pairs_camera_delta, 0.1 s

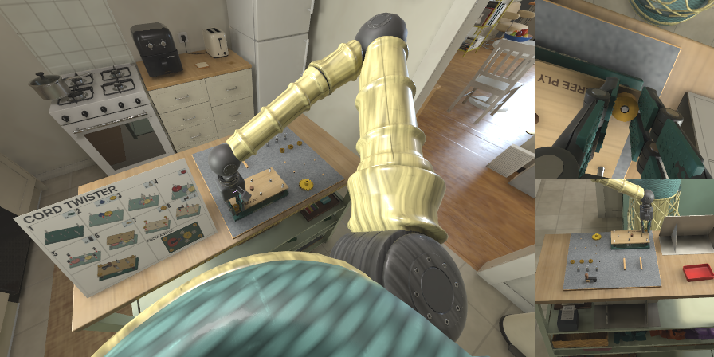R -118 99 710, 0 64 76, -85 40 -34, 23. Base. Head -36 50. Camera 1594, 0 -65 -76

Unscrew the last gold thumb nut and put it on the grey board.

position x=-1 y=+1 z=+0 rotation rx=+0.0 ry=-16.2 rz=-19.1 grip=-23 | base forward=+0 left=+0 turn_left=+0.0
